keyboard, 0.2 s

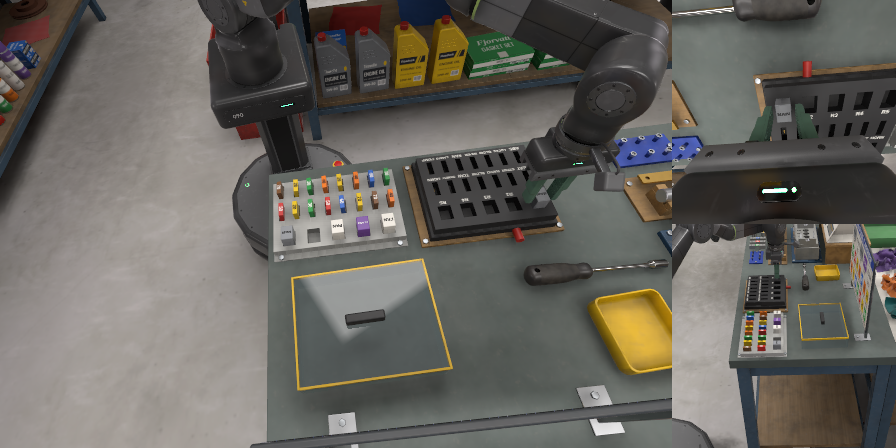R 307 526 358, 0 100 0, -100 0 -10, 32. Base. Camera 588, -8 86 51, 100 9 0

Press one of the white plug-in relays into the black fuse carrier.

> a9 r12 s1
